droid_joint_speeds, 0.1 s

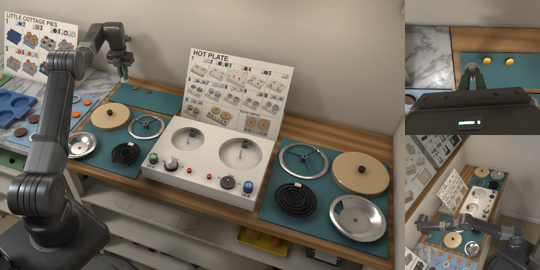R joints -35 73 20 0 87 11, 718 379 79, 0 0 -100, 40 -92 0, 12. Torso joints 480. Base. Camera -101 -733 1019, 55 44 -71, 62 -79 -1

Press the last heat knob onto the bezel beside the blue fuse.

[0.18, -0.47, 0.93, 0.00, -0.46, 0.08, 1.00, -0.001, 0.000, 0.000, 0.00]
